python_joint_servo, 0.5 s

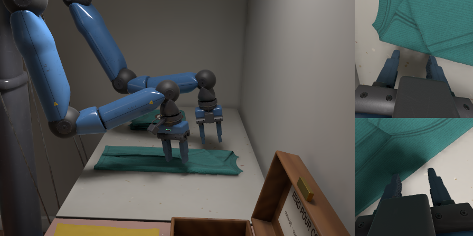R joints -16 6 105 -2 -103 -49, 485 -107 57, 15 1 -99, 90 -42 13, 50. L joints -17 26 78 -3 -95 -72, 601 71 57, 15 0 -99, -99 -3 -15, 50. Torso joints 687. Base. Camera 551 -1244 580, -6 95 -32, 100 7 2
right.servo_j([-0.282, 0.112, 1.837, -0.039, -1.802, -0.863])
right.gripper.move(0.050)
left.servo_j([-0.290, 0.450, 1.354, -0.047, -1.663, -1.259])
left.gripper.move(0.050)
torso.move(0.687)
base.move(0.000, 0.000, 0.000)

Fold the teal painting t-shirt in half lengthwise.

right.servo_j([-0.263, 0.238, 1.668, -0.024, -1.792, -0.984])
left.servo_j([-0.286, 0.510, 1.254, -0.037, -1.656, -1.260])
